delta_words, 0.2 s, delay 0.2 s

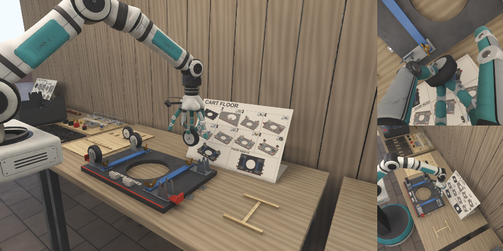R 13 294 948, 0 100 0, 60 0 80, 18, tips 0 -19 146, 89 -29 145, 7 14 144, -7 14 145, -89 -29 145. Base. Camera 464, 0 28 96, 100 -1 0

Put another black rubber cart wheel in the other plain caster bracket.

R right 45 up 3 near 78 tipaway 0 open 2t500534473i500500500m509474488r491473488l500500500 B500500500
